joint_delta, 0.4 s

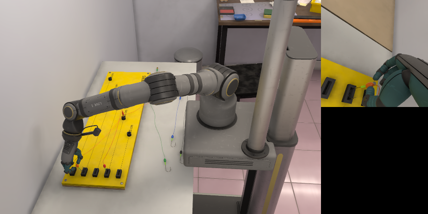R joints -49 67 -53 75 -96 -60 89, 554 210 74, -5 -19 -98, 40 90 -19, 8, tips 14 25 91, 15 54 92, 5 37 62. Torso joints 588. Base. Camera 147 923 935, 10 -77 -63, -99 -10 -4

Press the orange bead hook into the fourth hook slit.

R501503503500503503497498t500502500i500497500m500500500 B500500500
